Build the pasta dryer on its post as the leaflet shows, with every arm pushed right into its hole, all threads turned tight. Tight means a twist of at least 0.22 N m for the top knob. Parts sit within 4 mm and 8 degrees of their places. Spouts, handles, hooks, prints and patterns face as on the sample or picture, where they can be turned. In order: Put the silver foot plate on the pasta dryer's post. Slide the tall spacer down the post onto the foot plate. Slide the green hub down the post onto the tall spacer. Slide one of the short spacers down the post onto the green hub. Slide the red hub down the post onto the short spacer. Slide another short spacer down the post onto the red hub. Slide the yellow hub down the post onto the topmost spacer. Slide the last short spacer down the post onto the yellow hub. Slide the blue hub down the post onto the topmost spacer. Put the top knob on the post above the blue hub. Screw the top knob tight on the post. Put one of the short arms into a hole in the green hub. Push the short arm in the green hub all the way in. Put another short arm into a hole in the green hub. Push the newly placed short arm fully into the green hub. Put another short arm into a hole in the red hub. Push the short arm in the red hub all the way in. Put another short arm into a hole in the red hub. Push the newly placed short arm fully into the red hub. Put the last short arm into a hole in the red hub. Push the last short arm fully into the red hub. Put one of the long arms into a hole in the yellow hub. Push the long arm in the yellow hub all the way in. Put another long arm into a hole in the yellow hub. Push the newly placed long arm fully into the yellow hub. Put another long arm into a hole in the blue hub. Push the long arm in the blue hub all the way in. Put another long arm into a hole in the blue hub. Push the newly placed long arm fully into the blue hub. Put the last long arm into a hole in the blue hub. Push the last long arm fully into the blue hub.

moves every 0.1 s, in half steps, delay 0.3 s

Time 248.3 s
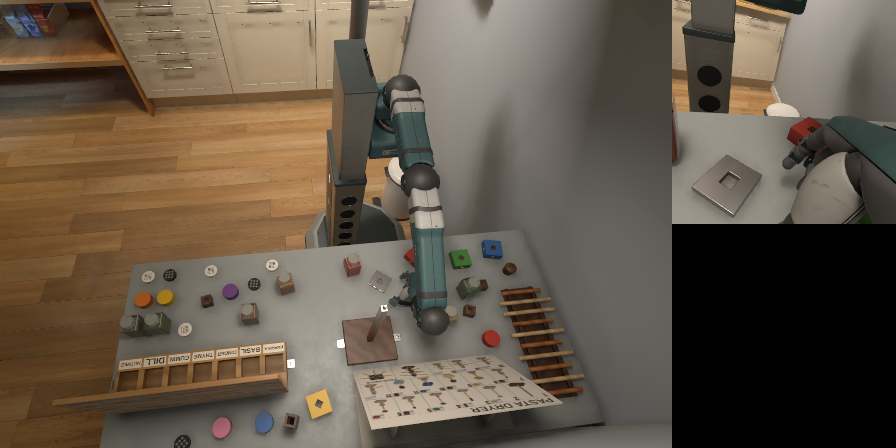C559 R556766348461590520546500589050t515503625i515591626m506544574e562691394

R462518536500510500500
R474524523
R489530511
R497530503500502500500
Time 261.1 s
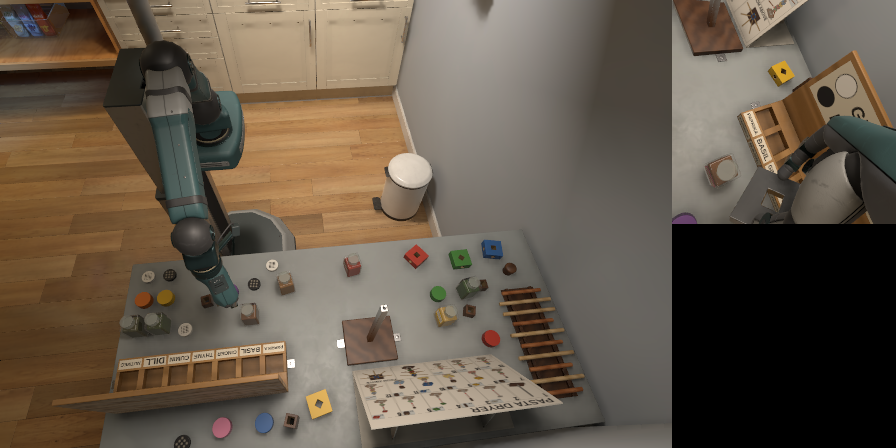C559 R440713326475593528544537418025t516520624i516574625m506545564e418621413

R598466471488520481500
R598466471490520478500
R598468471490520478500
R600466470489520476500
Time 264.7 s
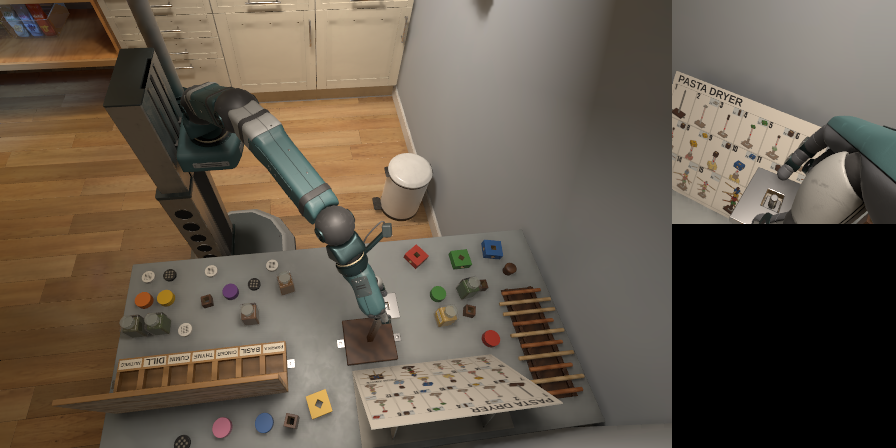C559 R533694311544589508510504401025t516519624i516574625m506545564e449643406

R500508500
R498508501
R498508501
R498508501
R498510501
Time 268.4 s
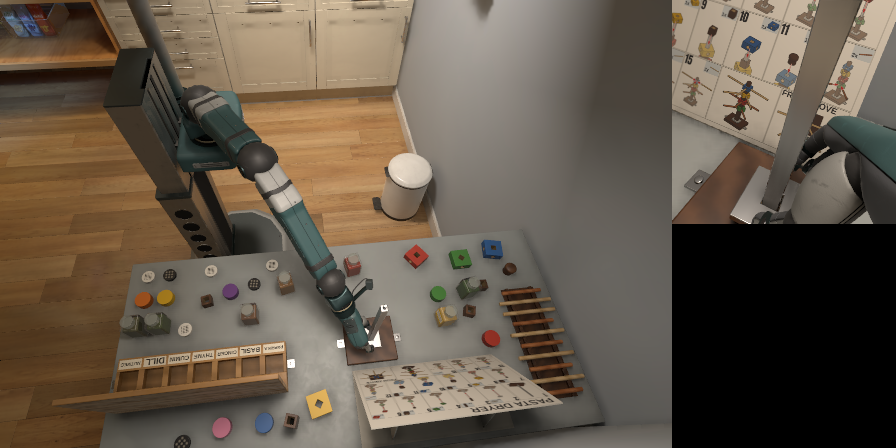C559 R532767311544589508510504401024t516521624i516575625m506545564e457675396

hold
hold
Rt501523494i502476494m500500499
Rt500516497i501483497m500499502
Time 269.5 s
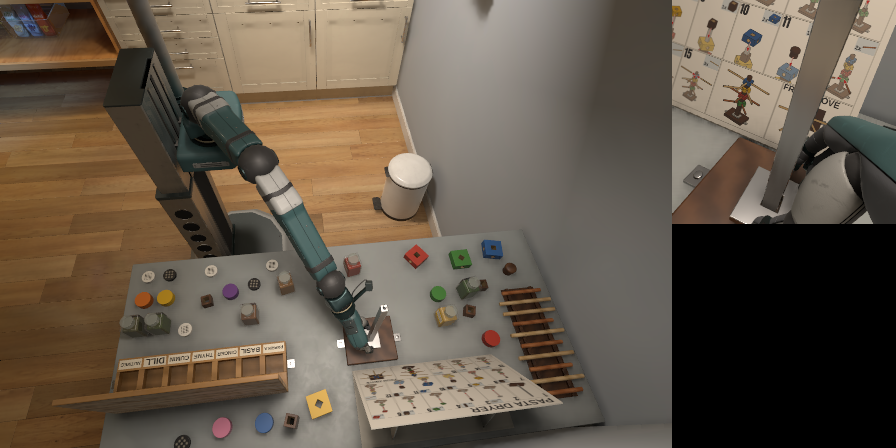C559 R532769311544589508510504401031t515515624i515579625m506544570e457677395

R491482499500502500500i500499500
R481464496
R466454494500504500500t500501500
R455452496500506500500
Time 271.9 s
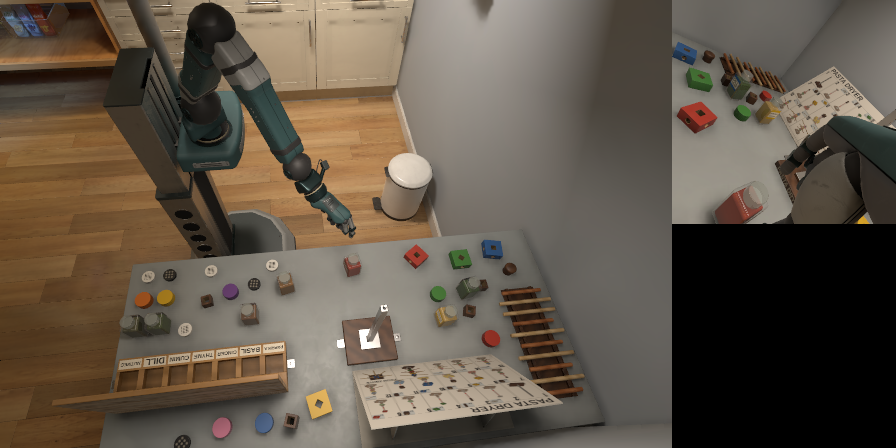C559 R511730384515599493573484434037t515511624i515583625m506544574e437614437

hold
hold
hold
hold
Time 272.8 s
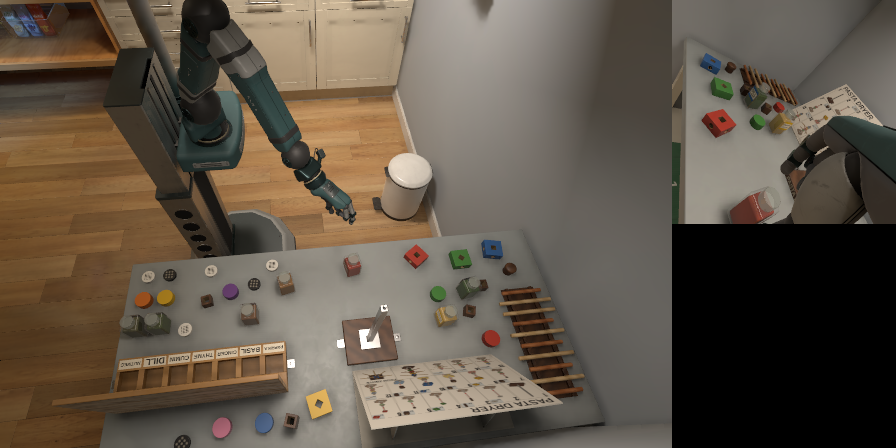C559 R511728391514599491579484441037t515511624i515583625m506544574e435612441

Rt500497501i501503501m500500505
Rt500491501i502511501m499505523
Rt500483500i504515500m498528544
Rt500481498i505518498m497551544
Rt500486498m498551528
Rm501534509
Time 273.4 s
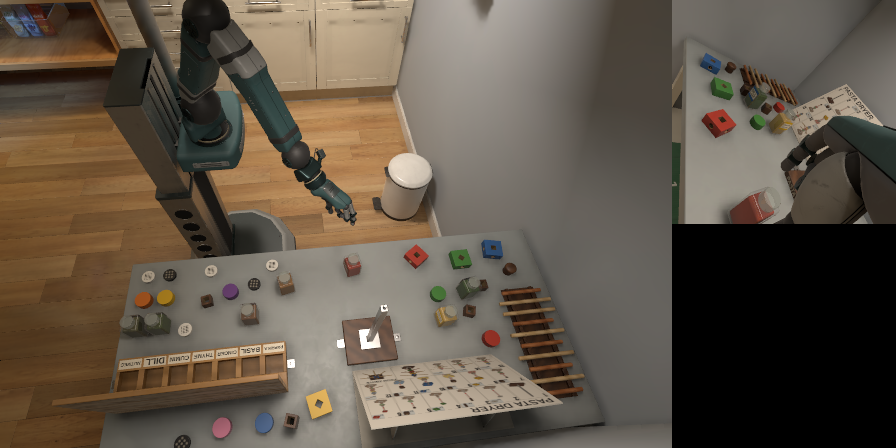C559 R511728391514599491579484441047t515505625i516590627m507545589e435612441

Rm501519500
hold
hold
B504500500
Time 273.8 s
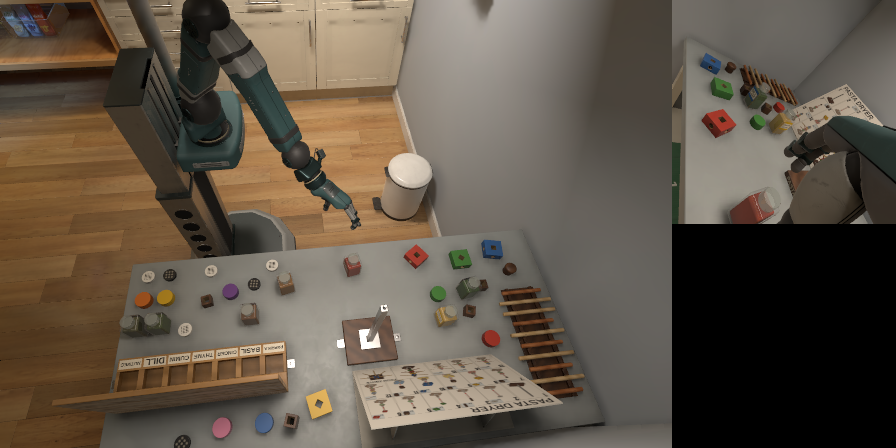C559 R511728391514599491579484441096t515488623i521605624m504599626e435612441

B511500500
R503500501 B519500500
B527500500
B535500500
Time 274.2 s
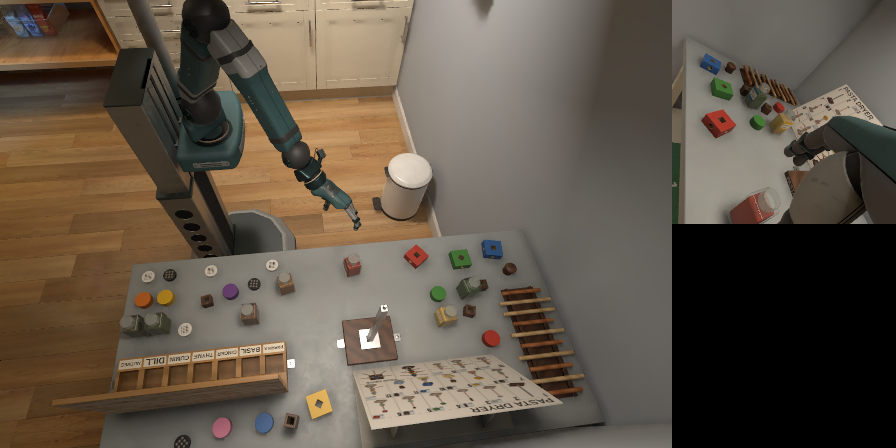C559 R511728391514599491579484441096t515488623i521606624m504606625e435612441

B542500500
B549500500
B555500500
B560500500
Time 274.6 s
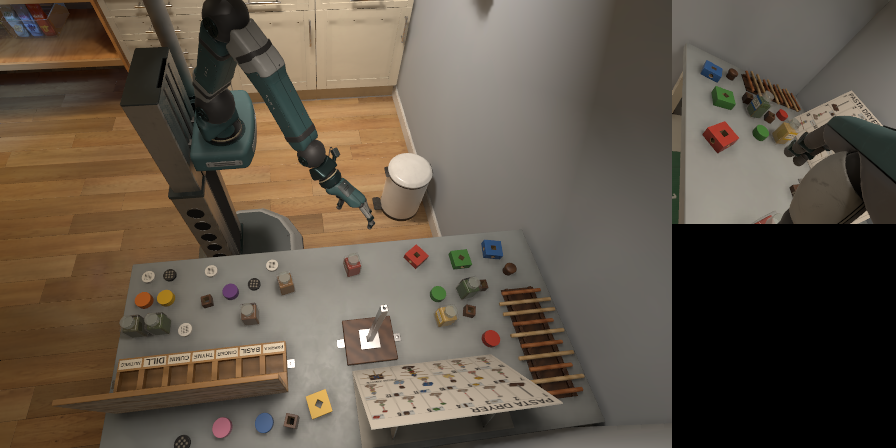C559 R524728392514599491579484441096t515488623i521606624m504606625e445612443

B565500501
B569500501
B572500500
B574500500
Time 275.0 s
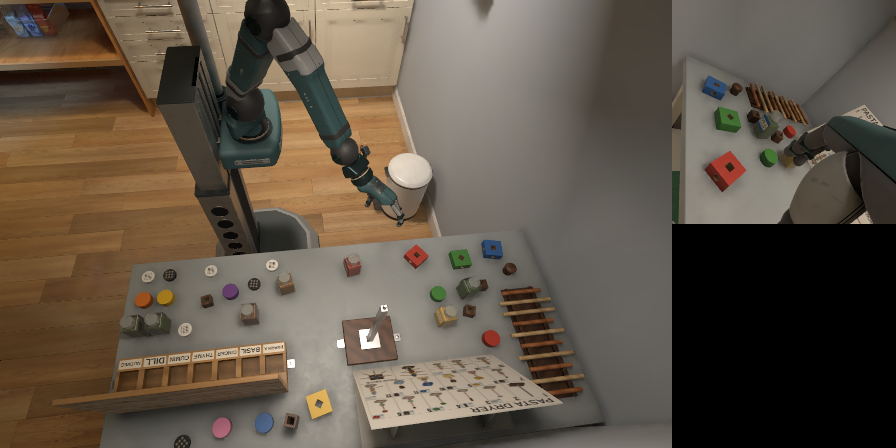C559 R547728395514599491579484441096t515488623i521606624m504606625e467612445

B575500500
B576500500
B575500500
B574500500
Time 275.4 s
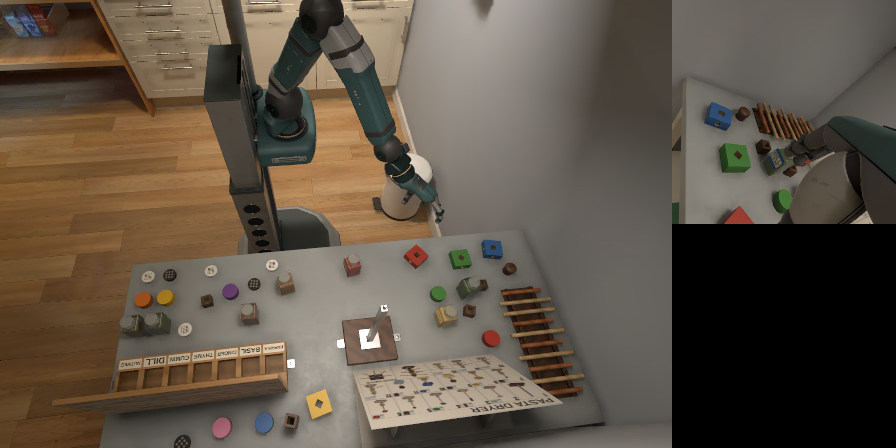C559 R576728398514599491579484441096t515488623i521606624m504606625e496612448

B572500500
B569500500
B565500500
B559500500
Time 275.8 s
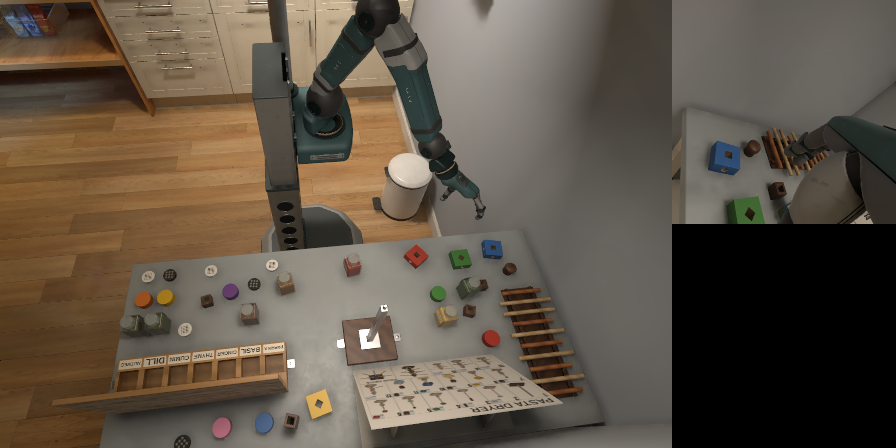C559 R607728401514599491579484441096t515488623i521606624m504606625e527612452

B554500500
B548500500
B542500500
B534500500
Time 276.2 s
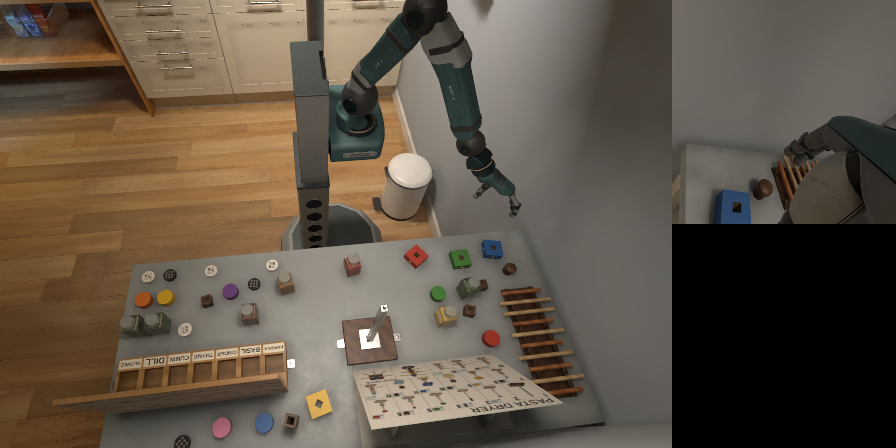C559 R633728404514599491579484441096t515488623i521606624m504606625e554612455

B527500500
B519500500
B511500500
B503500499
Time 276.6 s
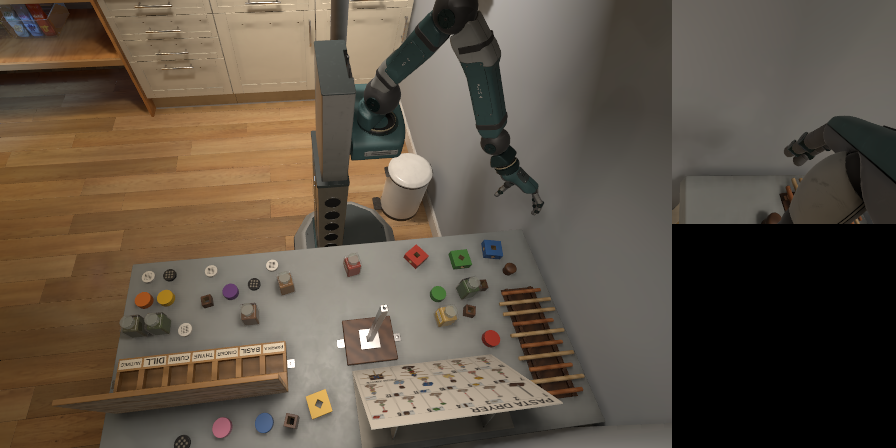C559 R649728406514599491579484441096t515488623i521606624m504606625e571612457

B500500495
B499500488
B500500479
R502500499 B500500472
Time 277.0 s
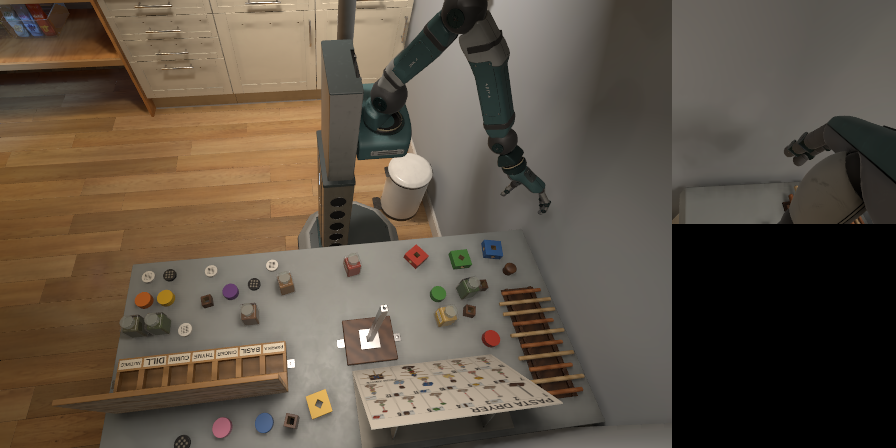C559 R653728406514599491579484441096t515488623i521606624m504606625e577612457

R499500498 B500500465
B500500459
R499500498 B500500452
B500500446
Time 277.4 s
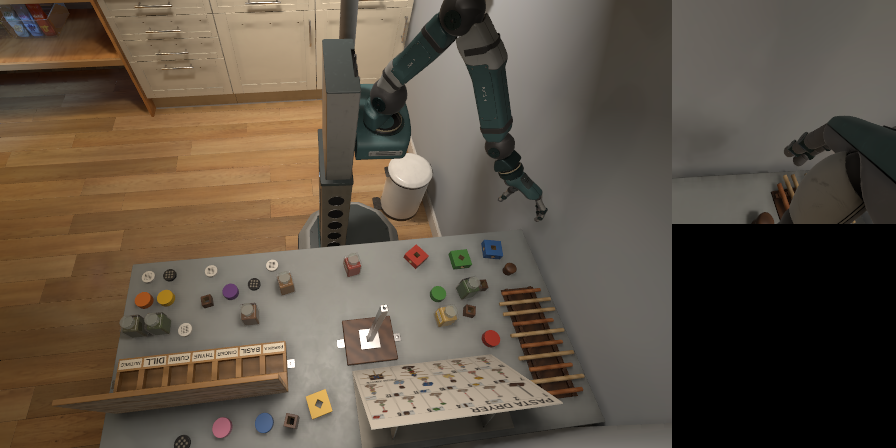C559 R648728399513599491575484436096t515488623i521606624m504606625e575612455

B500500441
B500500436
B500500431
R498500501 B500500426
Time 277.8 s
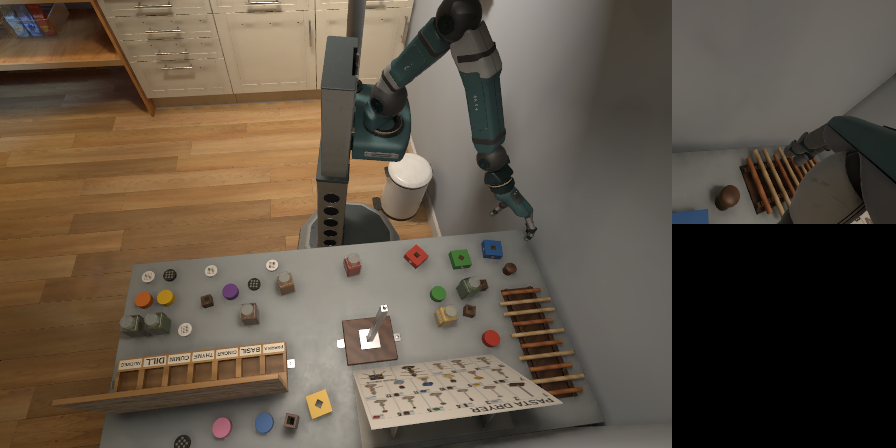C559 R636728383512599489565484426096t515488623i521606624m504606625e572612449

B500500422
B500500419
R499500498 B500500416
B500500414
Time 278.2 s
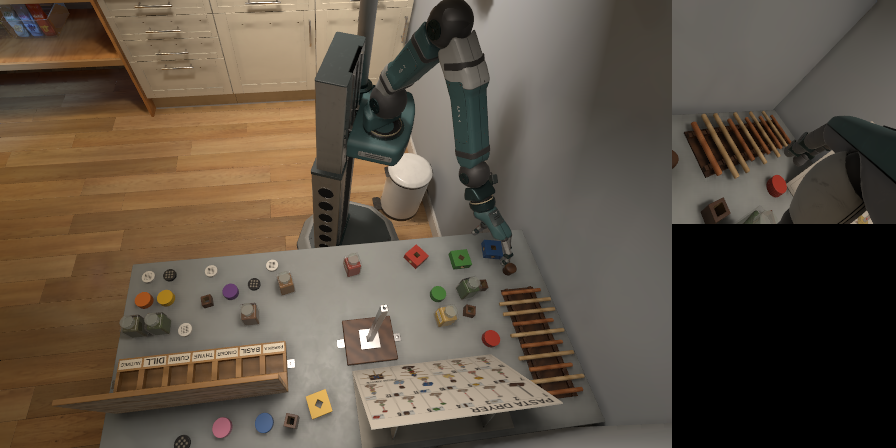C559 R615728365509599487549484414096t515488623i521606624m504606625e566612442

B500500412
B500500410
B500500410
B500500410
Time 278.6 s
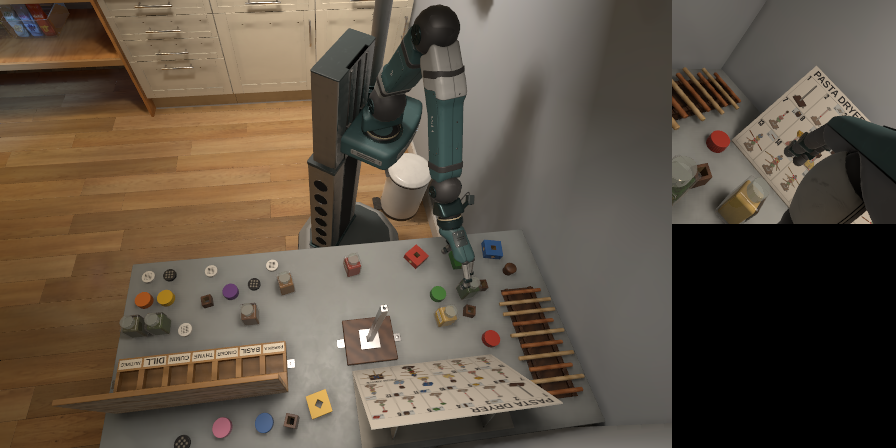C559 R590728350506599485530484406096t515488623i521606624m504606625e557612435

B500500411
B500500412
B500500414
B500500417
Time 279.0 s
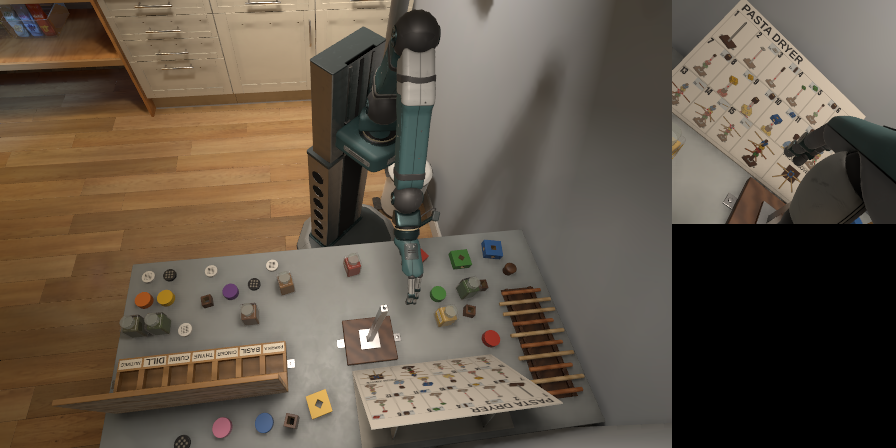C559 R551728339502599484502484401096t515488623i521606624m504606625e546612430

B500500420
B500500424
B500500428
B500500432
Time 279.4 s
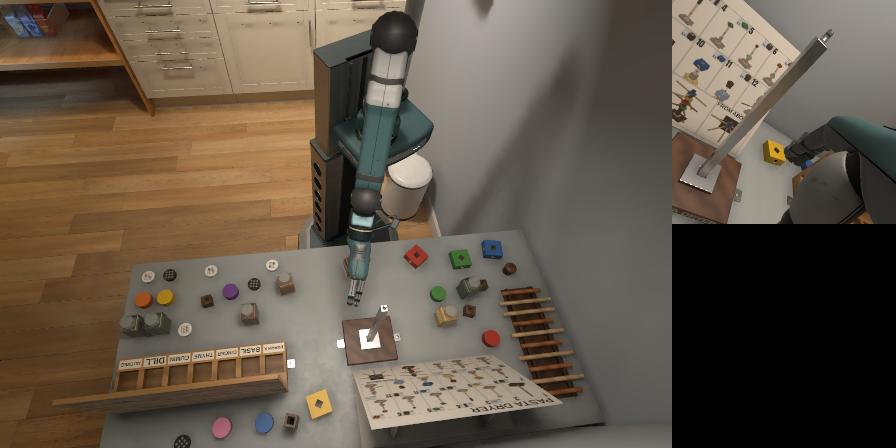C559 R517728338498599484478484404096t515488623i521606624m504606625e534612429

R500500500 B500500437
B500500443
B500500449
B500500455
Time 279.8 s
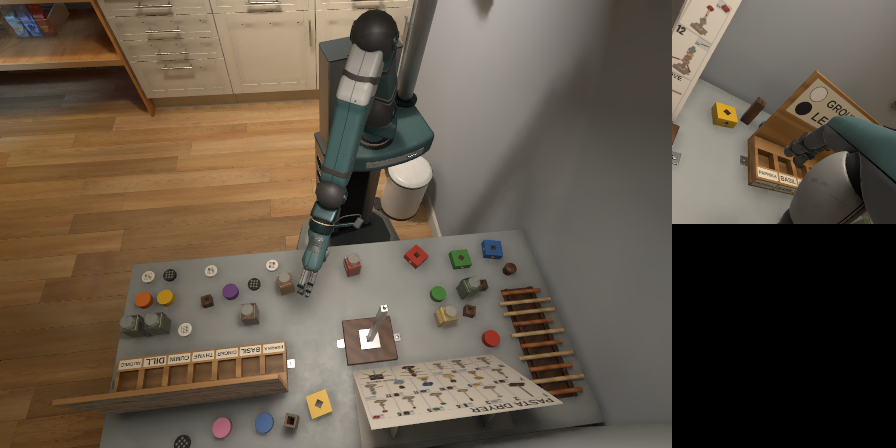C559 R490728344494599485459484410096t515488623i521606624m504606625e524612429

R500500500 B500500461
R502500499 B500500468
B500500476
B500500483
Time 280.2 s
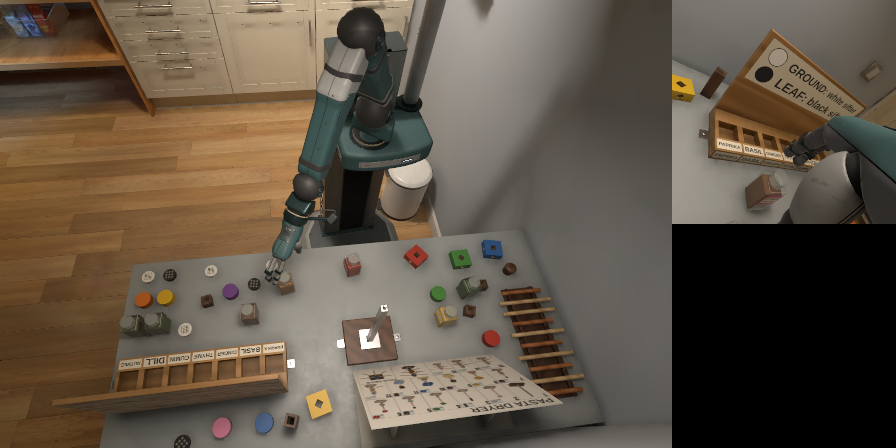C559 R471728351492599486447484417096t515488623i521606624m504606625e517612431

R502500499 B500500490
B503500496
B513500500
R500500500 B526500501
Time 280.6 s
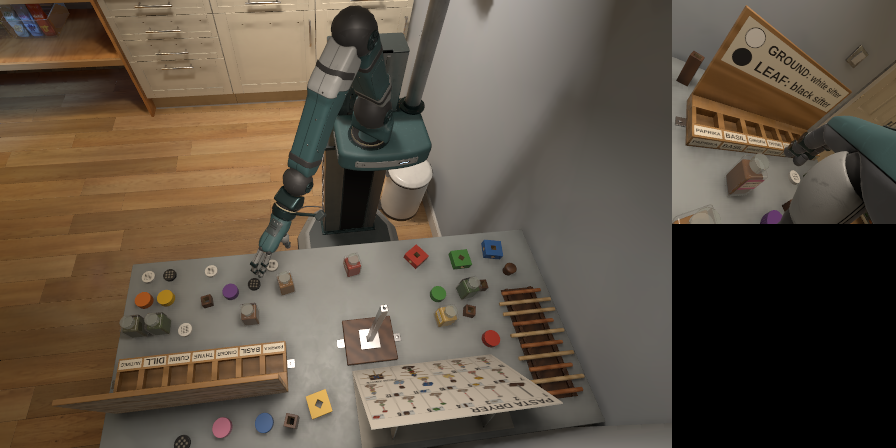C559 R464728355492599486441484421096t515488623i521606624m504606625e514612432

B534500500
B529500500
B515500500
R498496507500500500500
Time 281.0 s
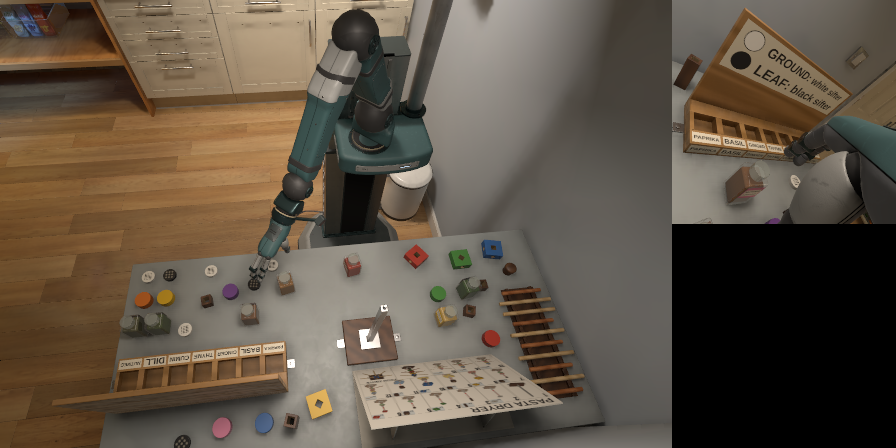C559 R464728351492599486441483421096t515488623i521606624m504606625e514612428

hold
hold
hold
hold
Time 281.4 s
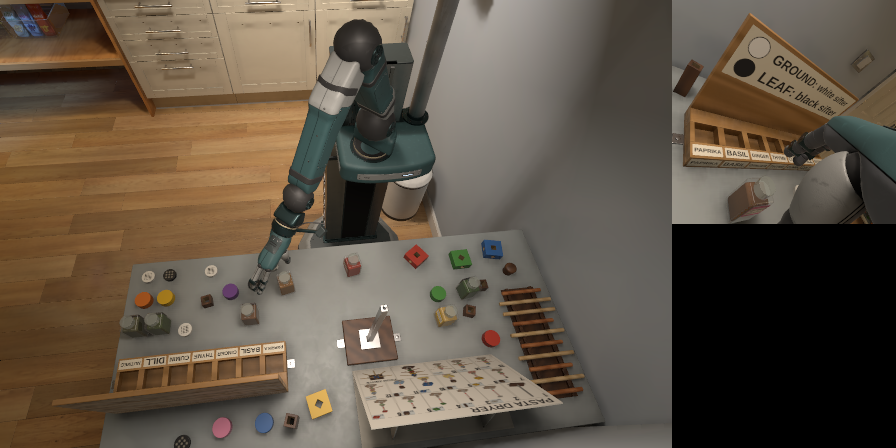C559 R465728344492599486441484421096t515488623i521606624m504606625e515612420

hold
hold
R501502497t500502500i500499500m500498500
R506504487501494504500t500516501i500488501m500488500
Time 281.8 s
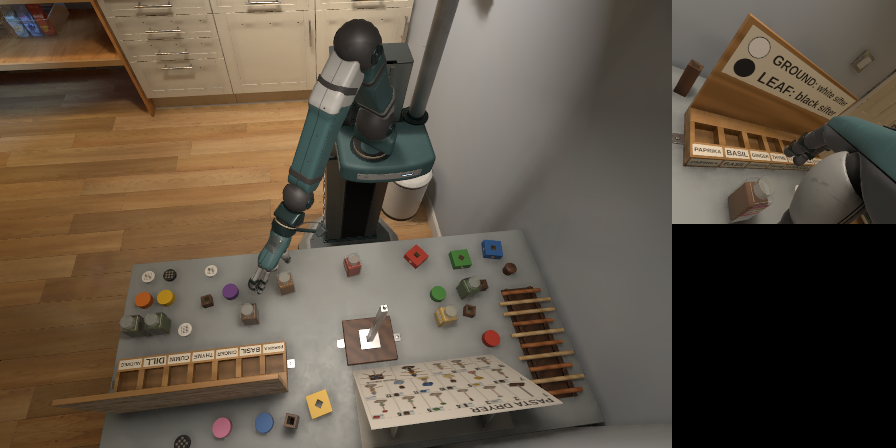C559 R465728344492599486441484421096t515488623i521606624m504606625e515612420

R513508472505486507500i500487501m500488500
R520516452506478510500t500514500i501487500m500488500
R527522436507472512500t500511500i501489500m500488500
R532524428508468516500t500507500i500495500m500489500
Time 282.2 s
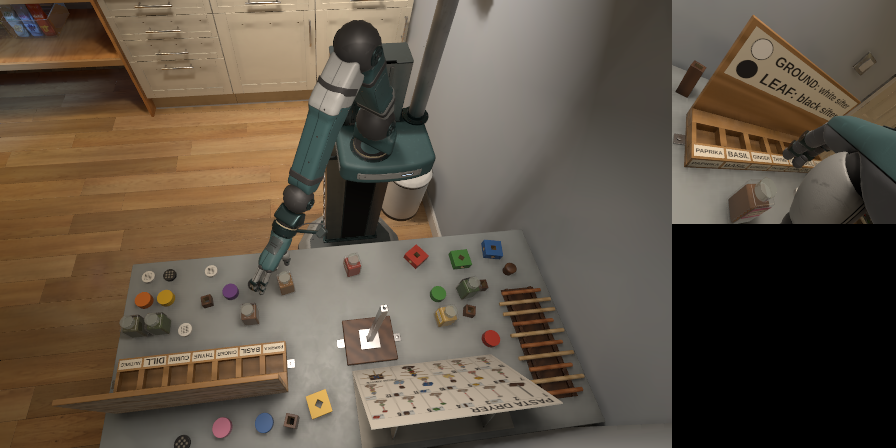C559 R465729343491599486443484420094t515493624i521602625m504603625e515612420

R534526422508466516500i500495500m500495500
R537526419507466519500t500502500i500499500m500501500
R537528419507466519500t500507500i500496500m499500500
R539528418507466519500t500500501i500499500
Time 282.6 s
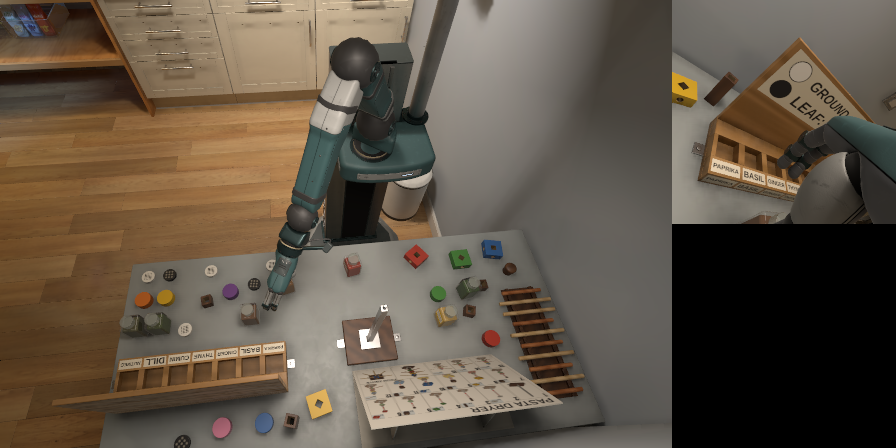C559 R470733329483598490463484408061t515510624i521586625m504585625e514616412

R539528418505466519500t500505500i500495500m500496500
R539528417505468519500t500497500i500499500m500498500
R538528415505468519500
R538530408504468522500
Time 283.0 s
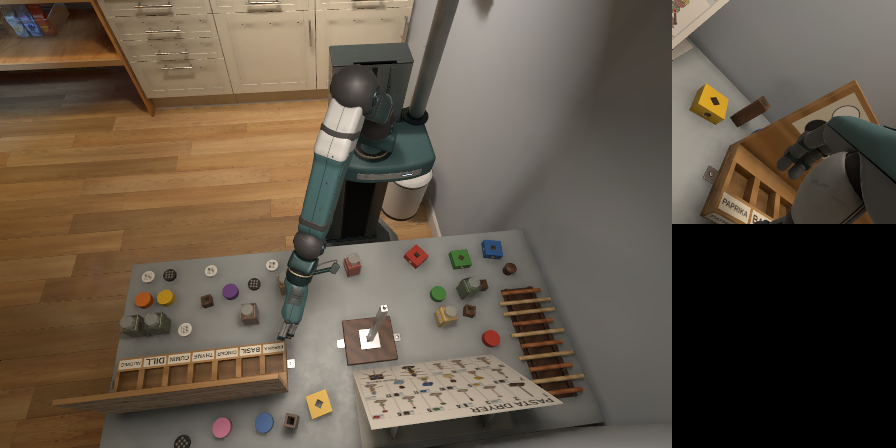C559 R477739313473596490488487402056t515513625i521583625m504585625e514623400

R538530404503468520500i500501500
R529528397503472518500
R518524392500478517500
R503518396498486511500
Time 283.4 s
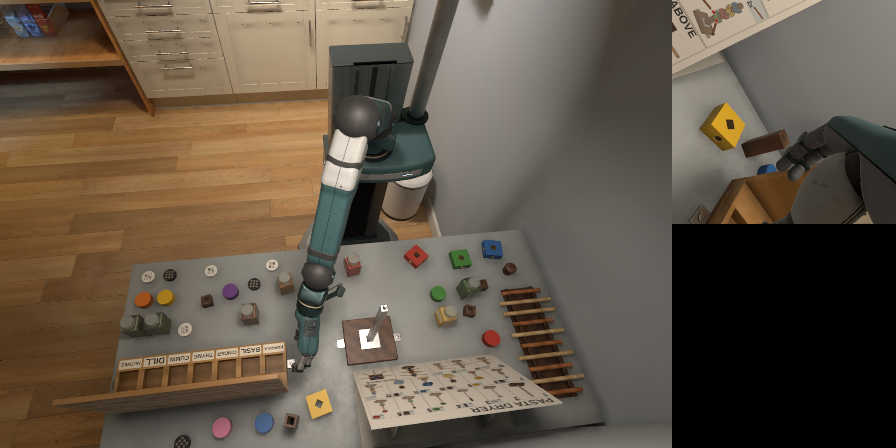C559 R484745295462591486513491401056t515511624i521582625m504583625e515633389

R491512405496494506500
R488506425494498502500
R491504450
R496500474
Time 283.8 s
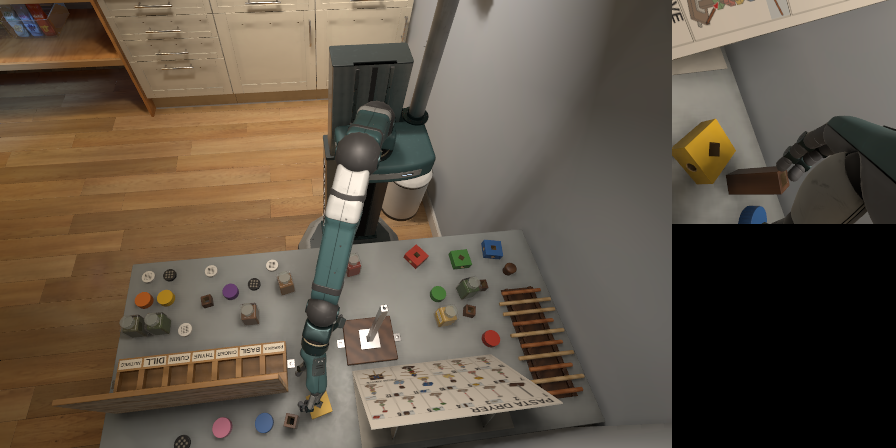C559 R486749273455587482527494404057t515511624i521583625m504583625e516647378

hold
hold
hold
hold
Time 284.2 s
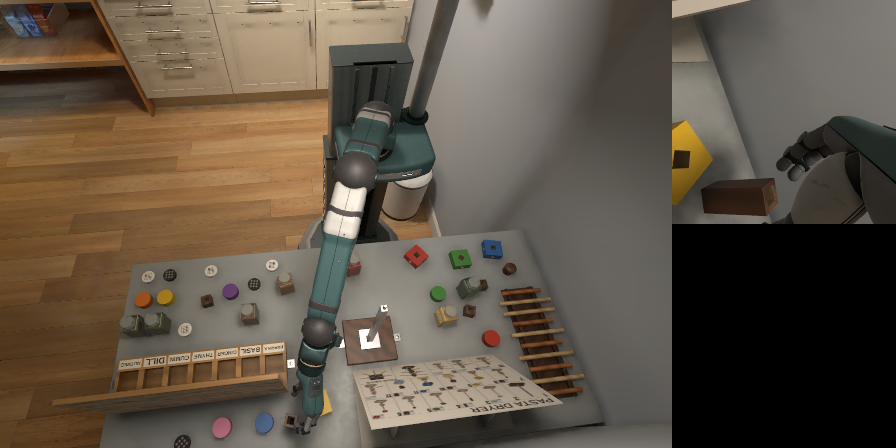C559 R484750264455587480528492404057t515511624i521583625m504583625e516657373

R498500501
hold
R498500501
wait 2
R499498492502502495500
R499498485503506492500
R498512479506508489500
R498526479506510487500
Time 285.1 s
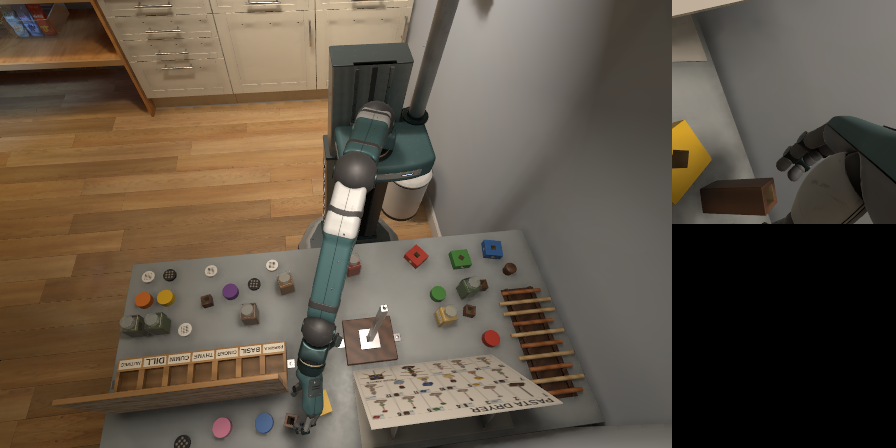C559 R484750264455587480527492404057t515511624i521583625m504583625e515657373

R497536480506510487500
R494538483503508492500
R491536487502506495500
R490532491
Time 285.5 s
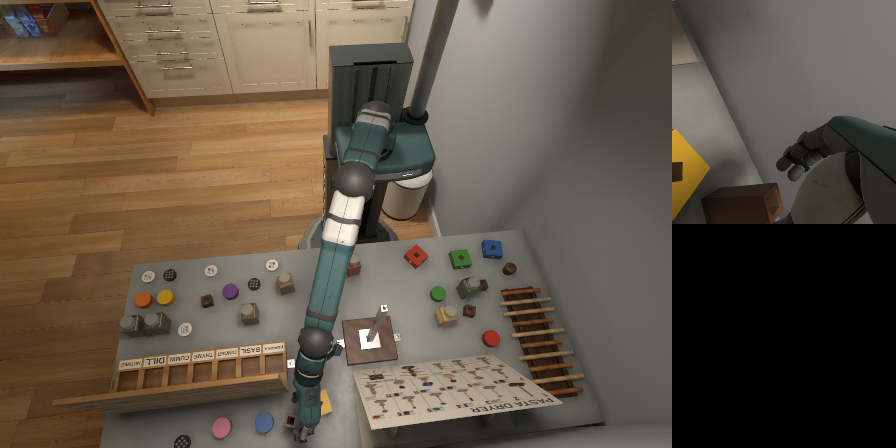C559 R484753260461591486521494402057t515511624i521583625m504583625e515663371

R490530495
R488530496500502500500
R488530496
R490526497
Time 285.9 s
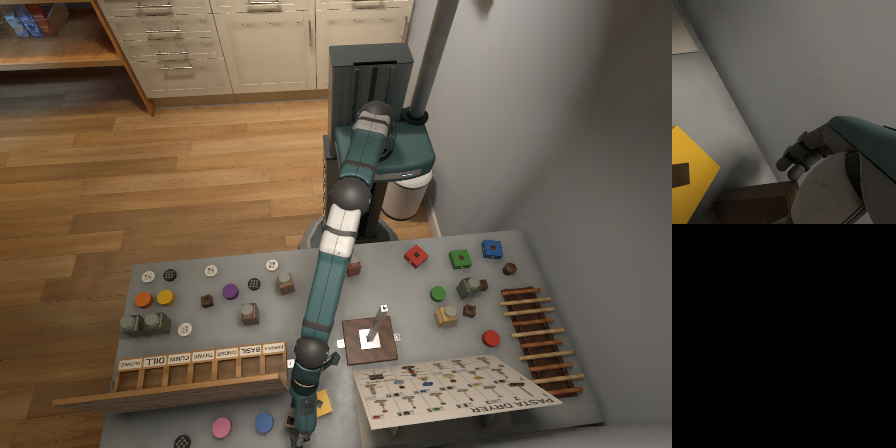C559 R482760258464593489517495402057t515511624i521583625m504583625e514673368

R495514498
R498504501
hold
hold
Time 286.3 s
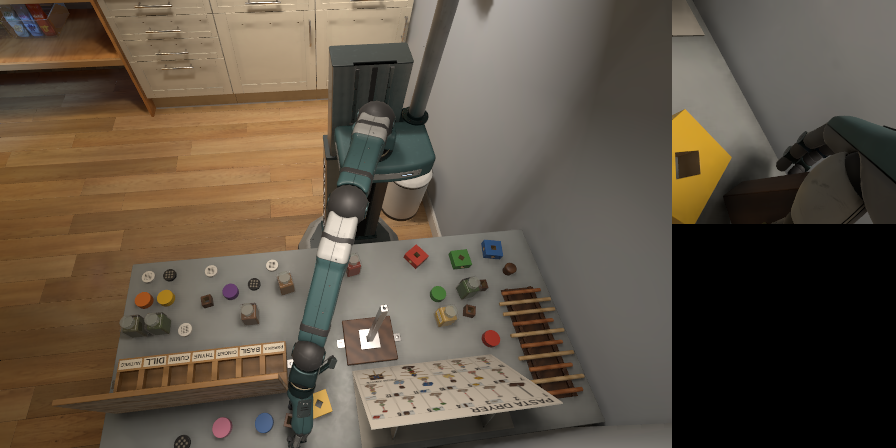C559 R480766257464593490516495401057t515511624i521583625m504583625e513680368

Rt500505500i500495500m500495500
hold
Rt500505500i500495500m500495500
Rt500504500i500495500m500495500
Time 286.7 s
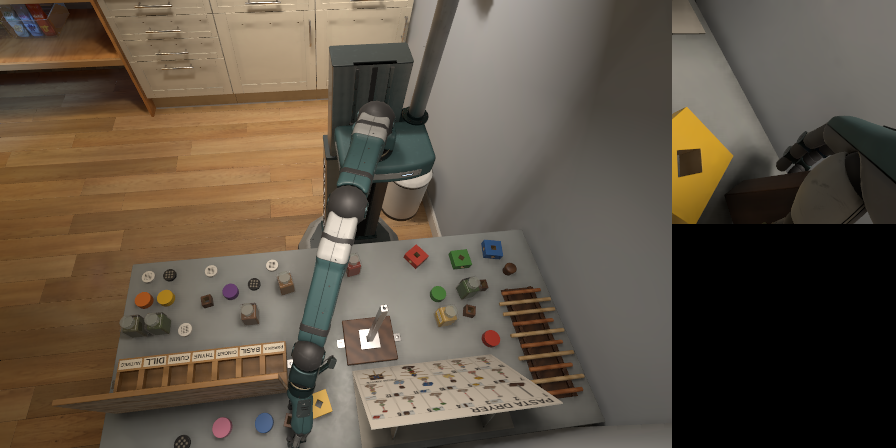C559 R480766257464593489516495401057t515511624i521583625m504583625e513680368

Rt500504500i500495500m500495500
Rt500504500i500495500m500495500
Rt500504500i500495500m500495500
Rt500504500i500495500m500495500
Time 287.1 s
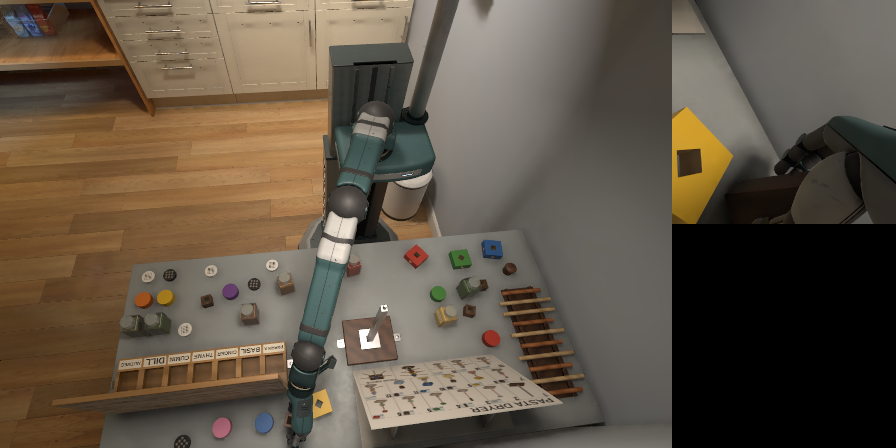C559 R480766257464593489516495401044t515517624i521576625m504576625e513680368

Rt500504500i500495500m500495500
Rt500505500i500495500m500495500
Rt500505500i500495500m500495500
Rt499500500i500499500m500495500
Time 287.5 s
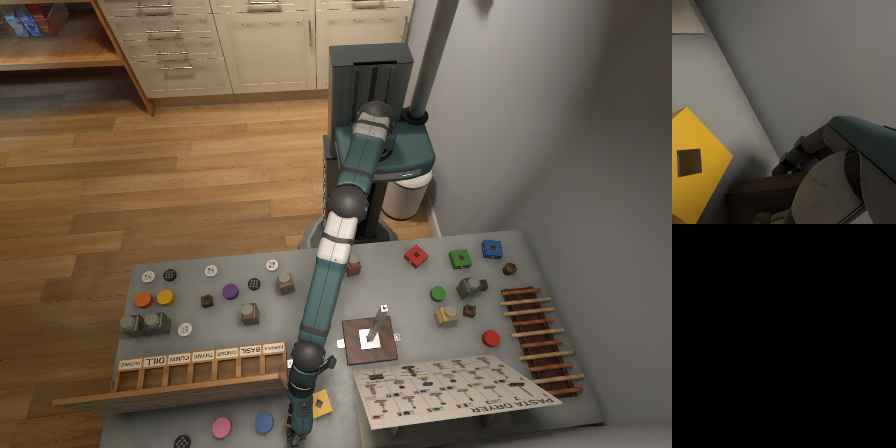C559 R480766257464593489516495401034t515521625i521570625m504570625e513680368

Rt500499500m500495500
Rt500503500i500498500m501500500
Rt501510498i500494499m500500499
Rt501515497i500492498m500498499
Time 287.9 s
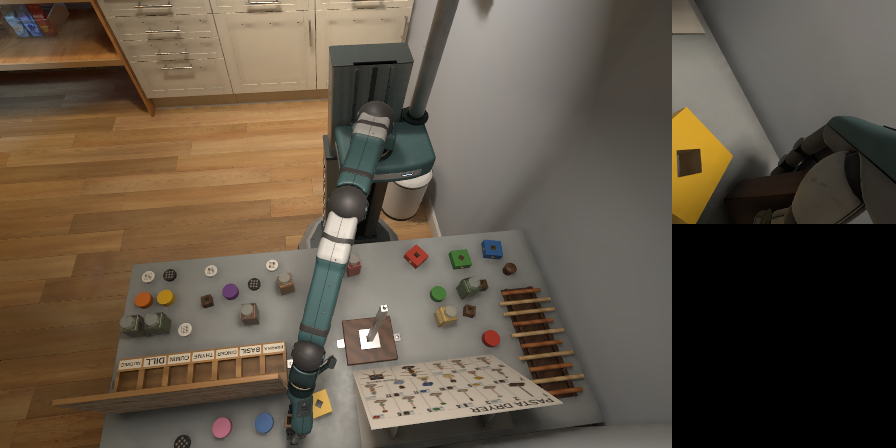C559 R480766257464593489516495401028t515523625i521567626m504565626e513680368

Rt501516496i499490497m500496498
Rm500495498
Ri499490497
hold
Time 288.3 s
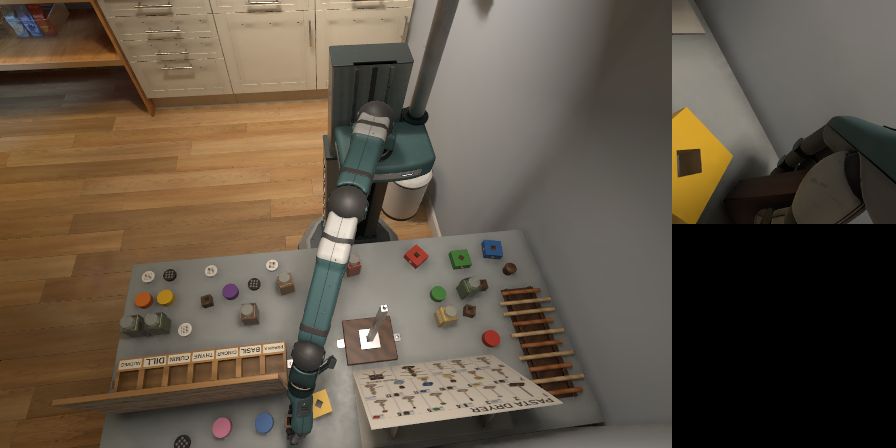C559 R480766257464593489516495401026t515525625i521566626m504565625e513680368

R500498500
R500482500
R503466501
R512454504
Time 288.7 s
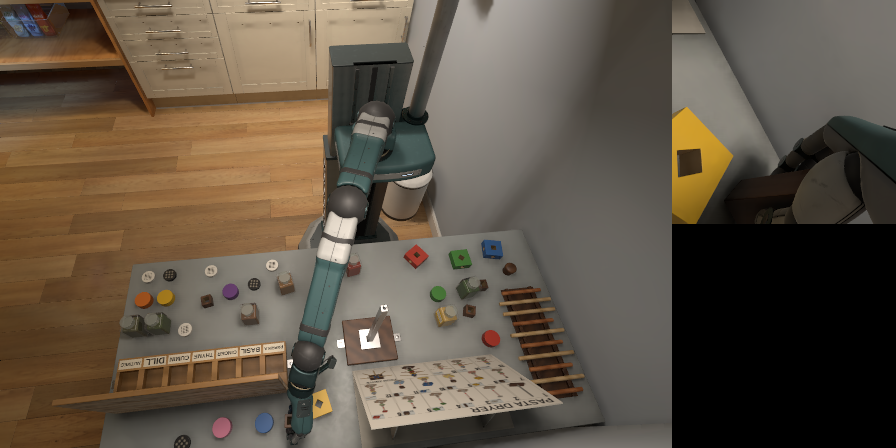C559 R480766257464593489516495401025t515525624i521566625m504564625e513680368

R520454507500498500500
R523458508
R520466507500498500500
R512482504500498500500
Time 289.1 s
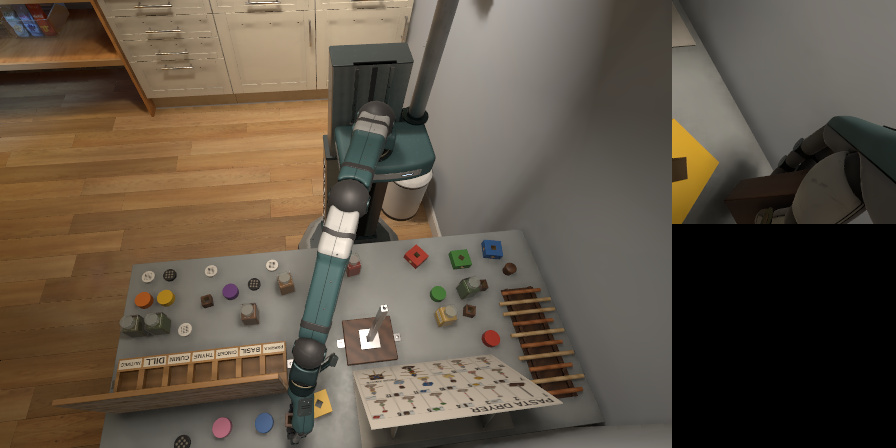C559 R481760258464593489516495402025t515525624i521566625m504564625e513675368

hold
hold
R500498500
R501498504
